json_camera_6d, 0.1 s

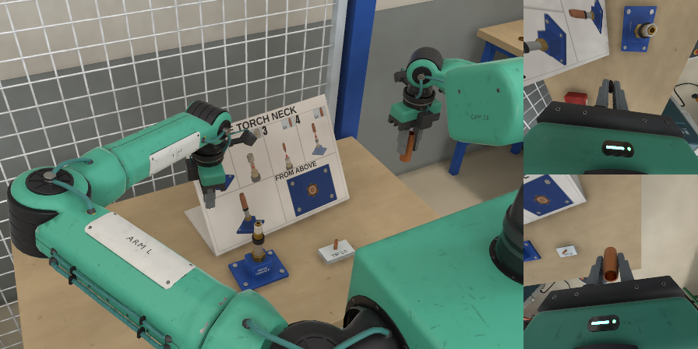R 352 -66 1223, 1 79 62, 91 -27 33, 26. L -114 55 1106, -5 74 67, 28 65 -70, 9. Base. Camera 938, 0 -79 -62
{"right": {"position": [0.352, -0.066, 1.223], "rotation": [-0.425, -0.556, 0.715, 0.905, -0.265, 0.332], "gripper": 0.026}, "left": {"position": [-0.114, 0.055, 1.106], "rotation": [0.959, -0.153, 0.240, 0.280, 0.654, -0.703], "gripper": 0.009}, "base": [0.000, 0.000, 0.000]}

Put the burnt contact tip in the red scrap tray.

{"right": {"position": [0.352, -0.067, 1.223], "rotation": [-0.425, -0.556, 0.714, 0.905, -0.266, 0.331], "gripper": 0.001}, "left": {"position": [-0.169, 0.054, 1.119], "rotation": [0.957, -0.134, 0.256, 0.276, 0.689, -0.670], "gripper": 0.000}, "base": [0.000, 0.000, 0.000]}
